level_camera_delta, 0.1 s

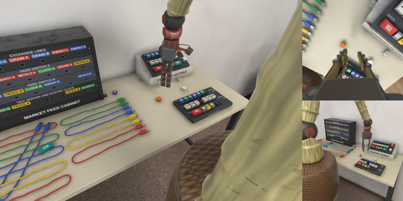R 93 471 704, 1 100 0, 36 0 93, 36. Base. Camera 570, 2 65 76, 100 -3 0

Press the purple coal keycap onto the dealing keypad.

R439501503500536501500 B500500500
